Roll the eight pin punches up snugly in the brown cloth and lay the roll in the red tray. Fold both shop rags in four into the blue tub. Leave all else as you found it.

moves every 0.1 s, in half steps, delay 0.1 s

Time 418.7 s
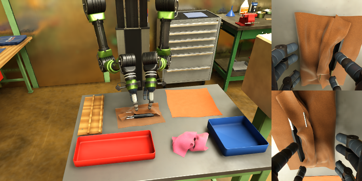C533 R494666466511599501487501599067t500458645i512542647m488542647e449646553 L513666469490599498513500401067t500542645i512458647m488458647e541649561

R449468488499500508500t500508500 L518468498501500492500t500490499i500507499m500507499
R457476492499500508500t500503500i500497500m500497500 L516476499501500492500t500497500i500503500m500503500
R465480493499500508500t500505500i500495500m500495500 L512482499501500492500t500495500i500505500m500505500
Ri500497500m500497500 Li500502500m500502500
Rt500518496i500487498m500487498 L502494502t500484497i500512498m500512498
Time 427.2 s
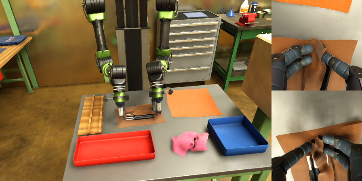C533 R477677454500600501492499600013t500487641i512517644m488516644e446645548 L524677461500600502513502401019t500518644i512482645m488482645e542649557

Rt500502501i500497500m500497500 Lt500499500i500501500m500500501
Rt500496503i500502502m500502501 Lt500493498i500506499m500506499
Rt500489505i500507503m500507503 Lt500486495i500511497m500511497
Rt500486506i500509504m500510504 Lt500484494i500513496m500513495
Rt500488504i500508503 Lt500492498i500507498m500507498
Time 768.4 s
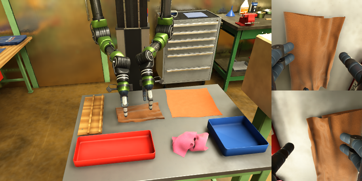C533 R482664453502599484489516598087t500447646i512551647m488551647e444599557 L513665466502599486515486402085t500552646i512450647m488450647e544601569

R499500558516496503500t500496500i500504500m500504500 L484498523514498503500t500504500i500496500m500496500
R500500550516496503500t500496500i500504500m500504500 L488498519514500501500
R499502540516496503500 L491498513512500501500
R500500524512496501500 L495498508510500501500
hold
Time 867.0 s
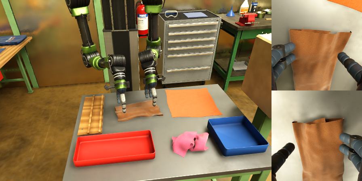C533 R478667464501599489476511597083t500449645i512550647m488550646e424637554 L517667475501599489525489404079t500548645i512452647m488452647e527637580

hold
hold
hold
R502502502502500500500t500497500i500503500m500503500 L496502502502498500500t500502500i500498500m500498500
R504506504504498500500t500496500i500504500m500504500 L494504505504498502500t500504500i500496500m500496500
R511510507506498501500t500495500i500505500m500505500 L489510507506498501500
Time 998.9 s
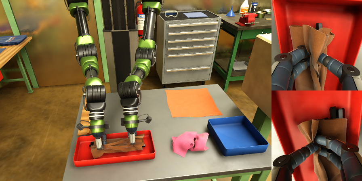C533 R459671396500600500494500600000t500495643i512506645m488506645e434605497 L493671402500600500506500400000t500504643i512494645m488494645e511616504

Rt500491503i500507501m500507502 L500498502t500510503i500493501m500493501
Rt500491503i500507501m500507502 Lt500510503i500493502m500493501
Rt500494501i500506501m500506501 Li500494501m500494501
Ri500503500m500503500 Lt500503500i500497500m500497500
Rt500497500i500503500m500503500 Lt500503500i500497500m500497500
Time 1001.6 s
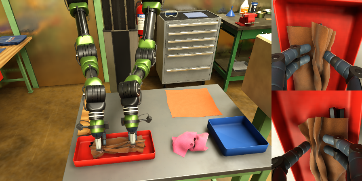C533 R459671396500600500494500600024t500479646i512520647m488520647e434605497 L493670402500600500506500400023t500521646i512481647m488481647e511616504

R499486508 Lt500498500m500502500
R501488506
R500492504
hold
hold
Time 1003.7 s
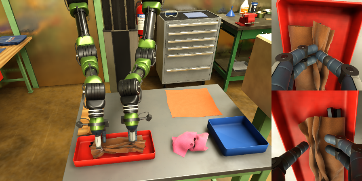C533 R459668397500600500494500600030t500476646i512523647m488523647e434606498 L493668402500600500506500400000t500506645i512494647m488494647e511616504

Lt500495498i500504498m500504498
Lt500487493i500511495m500511495
Lt500479488i500517491m500517491
Lt500479487i500518491m500518491
L500496504t500480488
L498494504
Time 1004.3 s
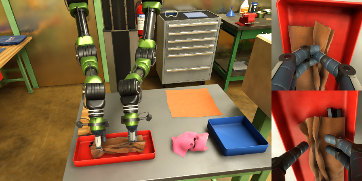C533 R459668397500600500494500600030t500476646i512523647m488523647e434606498 L493668402500600500506500400000t500501644i512498646m488498646e511616504

R498496504 L499490506
L499486508
R499494506 L499482510
L499478512
R501494506 L499478512
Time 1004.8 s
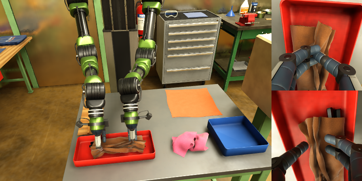C533 R459668397500600500494500600030t500476646i512523647m488523647e434606498 L493666402500600500506500400000t500501644i512498646m488498646e511616505

L499478512
R500494504 L499480510
R498496504 L499484508
R498496504 L499488506
Lt500504501i500498500m500498500
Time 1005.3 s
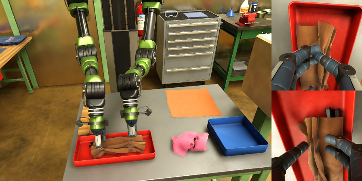C533 R459667397500600500494500600030t500476646i512523647m488523647e434607499 L493663404500600500506500400000t500501644i512498646m488498646e511617506

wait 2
Lt500494497i500505498m500505498
hold
Lt500498499i500502499m500502499
Lt500501500i500501500m500501500
hold
Lt500499500
hold
Lt500499500
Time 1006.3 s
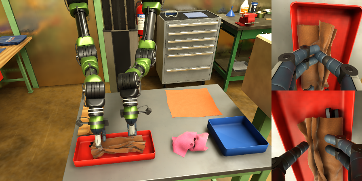C533 R459667398500600500494500600030t500476646i512523647m488523647e433607499 L492662404500600500506500400000t500504645i512496646m488496646e511617506

Li500500499m500500499
hold
hold
Li500502500m500502500
Lt500499500
hold
Lt500499500i500501500m500501500
Lt500501500i500500499m500500499
hold
hold
Lt500498499i500501499m500501499
Li500502499m500502499
Lt500498499
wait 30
Lm500501500
hold
hold
Lt500499500i500501500
hold
hold
Lt500500499
hold
hold
Lt500498499i500502499m500502499
hold
R500498504 L498500502498500500500
R502498504498500500500t500501500i500499500m500499500
R505498506 L496502502496498500500
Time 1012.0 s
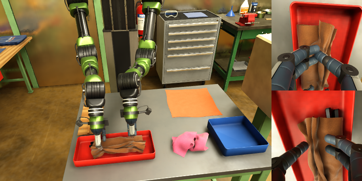C533 R459667398500600500494500600030t500476646i512523647m488523647e433607499 L492662404500600500506500400000t500505644i512497646m488497646e511617506

R505496508 L494504501t500499500i500501500m500501500
R507496507496498500500 L494506501t500503500i500497500m500497500
R507496509 L494508501498500500500t500507500i500493500m500493500
R509498509 L494508501496500500500t500513501i500487500m500487500
R509498509498500500500 L492510501t500507501i500493500m500493500
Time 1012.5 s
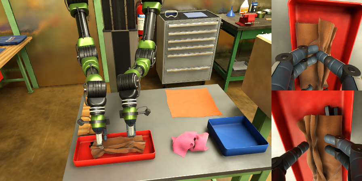C533 R460667398500600498493502600028t500477646i512522647m488522647e434608500 L491663404500600498507498400000t500509644i512492646m488492646e510618507

R509498507498500500500 L492512501496498500500t500509501i500491501m500491501
R507496507496500500500t500501500i500499500m500499500 L494512501i500494500m500494500
L496514500t500506500i500493500m500493500
R503500506 L498514500498498500500
R500506504498498500500 L498516502
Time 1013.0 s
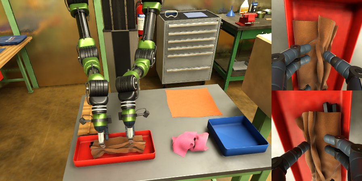C533 R461667399500600496493504600027t500478646i512521647m488521647e434610502 L490666404500600496508496400023t500521646i512481646m488481646e510618507

R500514504 L498520502t500501500
R500520502 L500522502t500501500
R500524502 L500524500
R500524500504500500500 L500522498502500500500
R500522496506500499500t500499500i500501500m500501500 L502520498504500500500t500501500i500499500m500499500
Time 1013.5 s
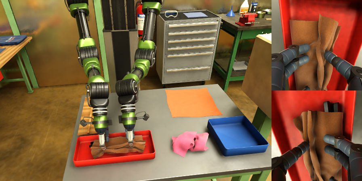C533 R462670399500600496492504600026t500478646i512521647m488521647e434610502 L490670403500600496508496400026t500522645i512479646m488479646e510618508

R499516494508500499500 L502516498508500499500
R499512494506500499500t500501500i500499500m500499500 L502512496t500498500i500501500m500501500
R499506494t500504499m500497499 L499504494t500491497i500507498m500507498
R500502496t500510497i500493498m500493498 L500502496t500484494i500512496m500512496
R500502496t500517493i500487496m500487496 L500502496t500478490i500517494m500517494
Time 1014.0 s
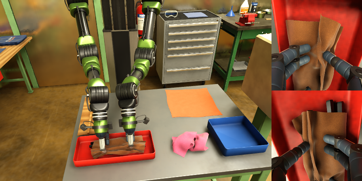C533 R462673398500600500492500600023t500480645i512520646m488520646e435606498 L490673402500600499508499400018t500518644i512482645m488482645e509616505

R500500496t500521490i500483494m500483494 L499500494i500514495m500514495
R500498496t500516492i500486495m500486495 L501496494t500490496i500510497m500510497
R500496498t500510496i500491497m500491497 L502496496t500492498i500508498m500509498
R500496498i500492498m500492498 L502496498
R500496498 L500498498t500491497i500509497m500510497
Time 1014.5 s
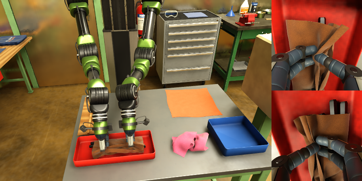C533 R462674397500600500492500600000t500496639i512507643m488507643e435604497 L490673401500600499508499400000t500504640i512492643m488492643e509615504

R500496496t500509497i500491497m500491497 L500498496t500490495i500511496m500512495
Rt500510496i500490496m500490496 L500498496t500489495m500512495
R500496498t500511495 L500496496
R500496500i500489496m500489496 Li500511495m500512495
Rm500489495 Lt500488494i500512495
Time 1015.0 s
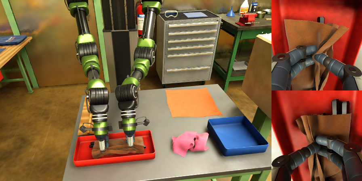C533 R462673396500600500492500600000t500496640i512507644m488507644e436602495 L490673400500600500508500400000t500504641i512492644m488492644e509614502

Rt500512494 Lm500513495
Ri500488495m500489495
R498498502
Rm500488495 Lt500487494m500513494
hold
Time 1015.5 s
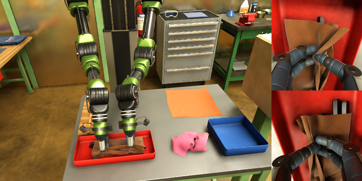C533 R462673395500600500492500600000t500496641i512507644m488506644e436602495 L490673400500600499508499400000t500504641i512493644m488492645e509614502

Rt500513494 Li500513494
Lt500487493
Rm500488494 Lm500514494
Rt500513493i500487494m500487494
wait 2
R499494506 L500494504
R499490508 L501490506
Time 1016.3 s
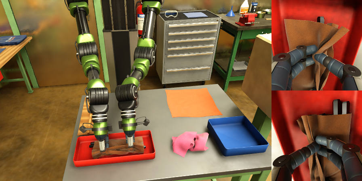C533 R462673395500600500492500600000t500496641i512507645m488506645e436602495 L490673400500600499508499400000t500504641i512493645m488492645e509614502

R497482512 L499482510
R497474516 L499474516
R496468518 L498468520
R496466522 L498468522
R496468522 L496468522
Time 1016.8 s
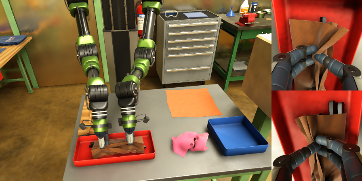C533 R462670397500600500492500600000t500496641i512507645m488506645e435605498 L490670401500600499508499400000t500504641i512493645m488492645e509615504

R496472524 L498472522
R496474524 L496474524
R496476526 L496476526
R496480528 L496478528
R496482528 L496482528
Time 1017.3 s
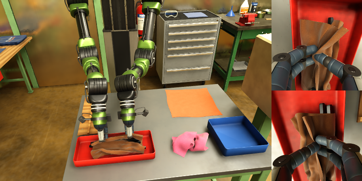C533 R461665401500600500492500600000t500496641i512507645m488506645e434610502 L489664405500600499508499400000t500504641i512493645m488492645e509618507

R495486531 L497486530
R495488531 L496488528
R495492531 L497492530
R496492528 L497494530
R496494526 L496494526
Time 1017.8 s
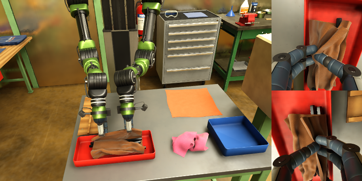C533 R460662407500600500492500600000t500496641i512507645m488506645e433615507 L489662411500600499508499400000t500504641i512493645m488492645e510621512

R498496520 L498496520
R497498514 L499496514
hold
L500498504
hold
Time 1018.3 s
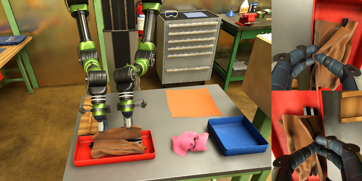C533 R460661410500600500492500600000t500496641i512507645m488506645e432618510 L488661414500600499508499400000t500504641i512493645m488492645e510623514

hold
hold
hold
hold
hold
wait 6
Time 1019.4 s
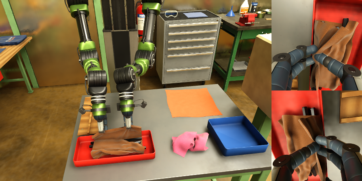C533 R460661410500600500492500600000t500496641i512507645m488506645e432618510 L488661414500600499508499400000t500504641i512493645m488492645e510623514

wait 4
R499498508498500500500 L501500508498500500500
R497500516494500501500 L499500514494500501500
R496504526492500499500 L498504522492500499500
R495506535490500499500 L498504528490500499500
R495508539490500499500 L497506532490500499500
R496510541488500499500 L497510534490500499500
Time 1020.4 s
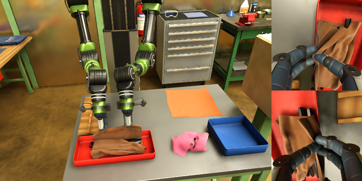C533 R459662414501600496492504600000t500496641i512507645m488506645e431621514 L488662417501600495508495400000t500504641i512493645m488492645e510625518

R495514537488500499500 L497512532488500499500
R495516535488500499500 L497514532486500497500
R495518531486500497500 L497518532486500497500
R495520531486500497500 L497518530486500497500
R496522526486500497500 L498520526486500497500
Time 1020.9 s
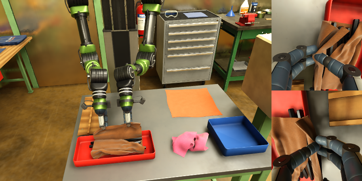C533 R458665420502599487492513599000t500497641i512507645m488506645e429627524 L487665423502599486508486401000t500504641i512493645m488492645e512630528

R496522522486500499500 L498520522486500499500
R497520516488500499500 L500522518488500499500
R499520512488500499500 L499522514490500499500
R499520510490500499500 L499522510490502499500
R499520508492500499500 L499520508490502499500
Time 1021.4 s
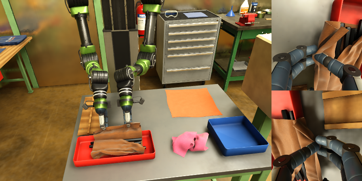C533 R458670423503598478492522597000t500497641i512507645m488506645e426632533 L487669427503598478508478403000t500504641i512493645m488492645e514634536

R499518508492500499500 L501518508492500499500
R499512506492500499500t500511494i500489495m500489495 L501512508492500499500t500488494i500512495m500513494
R499508506t500508496i500491496m500491496 L501508506t500490495i500511495m500511495
R499504506t500507497i500493497m500492497 L501504508t500491496i500510496
R499500506t500503499i500495498m500495498 Lt500495498i500507497m500507497
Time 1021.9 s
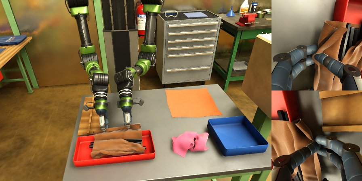C533 R458673424504596473492527596000t500496641i512507645m488506645e425633537 L487672427504596473507472404000t500504641i512493645m488492645e515635540

R501500506t500495502i500502500m500502500 L501500506t500504502i500499500m500499500
R501498506t500489504i500507502m500507502 L501500506t500510503i500494501m500494501
R501498508t500488504i500508502m500508502 L501498508t500512503i500492501m500492501
Rt500490502i500507501m500508501 Lt500511503i500492501m500493501
R499498508i500505500 L499498506i500494501m500495501
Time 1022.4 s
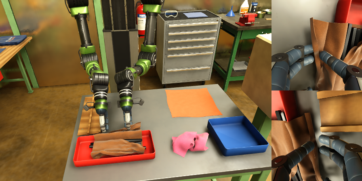C533 R458673425504596473492527596010t500486645i512513647m488513647e425634538 L487672428504596473507472404011t500515645i512487646m488486646e515635541

Rt500495500i500506500m500506500 L499498506t500505500i500494500m500495500
R499496508 L499496508i500496500m500495500
R499488506502500500500t500497500i500504500m500504500 L499488506502500500500i500497500
R500480504504500502500t500497500i500503500m500503500 L498480504506500501500t500502500i500498500m500497500
R500468500508500501500 L500468500508500501500
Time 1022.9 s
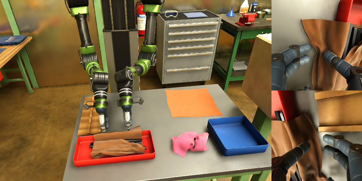C533 R458672426504596474492527596024t500479645i512520647m488520647e424634539 L487672429504596473507473404024t500521645i512480646m488480647e515635541

R500460498508500501500t500498500m500502500 L500460498508500501500t500502500i500498500m500498500
R500452498510500501500i500501500 L502452498508500501500m500499500
R500450498510500501500t500499500i500501500 L502450498510500501500i500498500m500499500
R502454498510500501500i500501500m500501500 L500454498510500501500t500501500m500499500
R502460496508500501500t500499500i500501500m500501500 L500460496510500501500t500501500
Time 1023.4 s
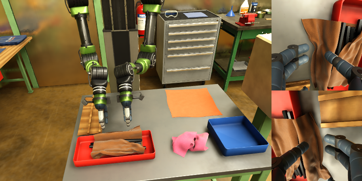C533 R458664426503598480492521598029t500476646i512522647m488522647e426632535 L487664429503598479507479403029t500523645i512477646m488478647e514634537

R501472490508500501500i500501500 L501474492510500501500m500499500
R503480484510500501500t500499500i500501500m500501500 L503480484510500501500t500501500i500499500m500499500
R504486472510500501500i500501500 L504488472510500501500
R505490461510500501500t500499500i500501500m500501500 L505490461510500501500t500501500i500499500m500499500
R506490451510502501500i500501500 L506490451510500501500
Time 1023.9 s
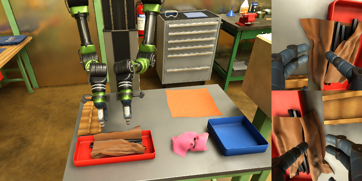C533 R458659423502599486492514599031t500475646i512524647m488524647e428629528 L487659426502599486508486401031t500525645i512476647m488476647e512632530

R507490445510500501500t500499500i500501500m500501500 L507490445510500501500t500501500i500499500m500499500
R507490441510500501500t500499500i500501500m500501500 L507490441510500501500m500499500
R507492441510500501500t500499500i500501500m500501500 L509492441510500501500t500501500i500499500m500499500
R507492445510500501500m500501500 L509494445510500501500i500499500m500499500
R506494451510500501500t500499500i500501500m500501500 L506494451510500501500t500501500i500499500m500499500
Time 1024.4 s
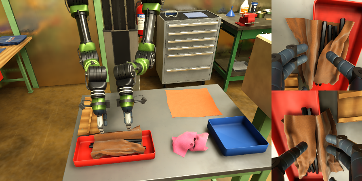C533 R459658411501600494492506599034t500474646i512525647m488525647e431621515 L488658414501600493508493401034t500526645i512475647m488475647e510625518

R505494463510500501500 L505494463510500501500i500499500
R504496474508500501500 L504494474508500501500
L503496486506500501500
hold
R500496500
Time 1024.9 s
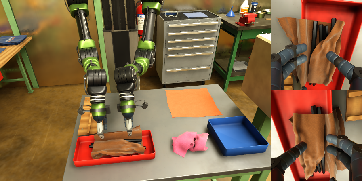C533 R460658405500600500492500600035t500473646i512526647m488526647e433613505 L489657408500600500508500400035t500527645i512474647m488474647e509619508

R498496502500500500500
hold
hold
R498504498 L496502498
R494508495 L492506495t500501500i500499500m500499500
R489514489 L485514489
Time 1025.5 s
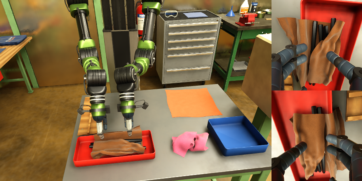C533 R460658405500600500492500600035t500473646i512526647m488526647e433613505 L489657408500600500508500400035t500527645i512474647m488474647e509618508

R483520485t500499500i500501500m500501500 L481522484
R480526482 L478526480
R478530480 L478530480m500499500
R482532483 L481532484
R485532487 L485532487
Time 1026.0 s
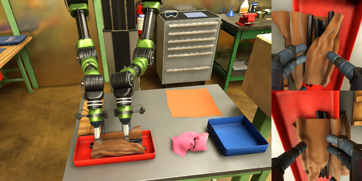C533 R457662401500600500492500600037t500472646i512526647m488526647e432611502 L486662404500600500508500400037t500528645i512473647m488474647e508616505

R492532495 L491532493
R496532498 L496534498
R498530502 L500532502
R498528502 L500530502
R500524502 L500524502
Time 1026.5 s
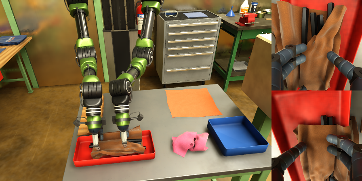C533 R455669399500600500492500600037t500472646i512526647m488526647e432610501 L484669402500600500508500400037t500528645i512473647m488473647e507614503

R500518502 L500520502498500500500
R500514502 L500514502
R500510504 L500512504
R500508504498500500500 Lm500499500
Rt500501500i500499500m500499500 L500506504498500500500m500501500
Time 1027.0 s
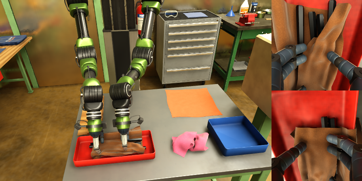C533 R455673399500600500492500600037t500472646i512526647m488526647e432609501 L484673402500600500508500400037t500528645i512473647m488474647e507614504

R500502502t500508498i500494498m500494498 L500504502t500492498i500506499m500507499
Rt500515496i500488497m500488497 Lt500484495i500513497m500513497
R500502500t500522492i500483495m500482495 L500502500t500477491i500518494m500518494
R500502498t500520492i500484495m500483495 L500500498t500481493i500516495m500516495
R500500496t500514494i500487496m500486496 L500498496t500487496i500512497m500512497
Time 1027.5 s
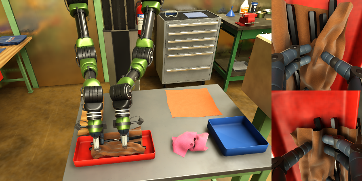C533 R455674399500600499492501600012t500487642i512515644m488517644e432610501 L484674402500600499508499400011t500513641i512485644m488485644e507615504

R500498496t500508498i500491498m500491498 L500498496i500508499m500507499
R500498498498500500500t500504500i500494499m500495499 L500498496t500496500m500506499
R500498498t500506499i500493499m500494499 L502498498t500494499i500507498m500507498
Rt500508497i500491497m500491497 L502498498498500500500t500492497i500508497m500509497
R500498500t500509496i500489496m500490496 Lt500491496i500509496m500510496
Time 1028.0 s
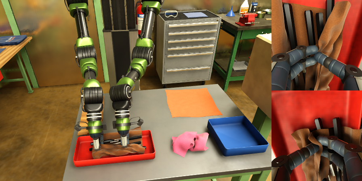C533 R456674398500600499492501600000t500496639i512508643m488507643e432609500 L484674401500600499508499400000t500504639i512493643m488493643e506614503

Rt500510495m500490496 Lt500490496i500510496
R498498502498500500500m500490496 L500498500m500510496
Rt500511495i500489495 L500498502498500500500t500490495i500511496
Rm500490496 Lt500489495m500511496
Li500512495m500512495
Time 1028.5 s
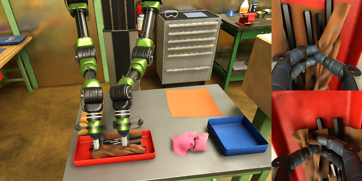C533 R456674398500600498492502600000t500496640i512506644m488506643e432609500 L484674400500600498508498400000t500503640i512493644m488494644e507613503

Rm500489496
Ri500489495m500489495 Lt500488494
L500500502
Rt500511494m500489495 Li500512494m500512494
hold
hold
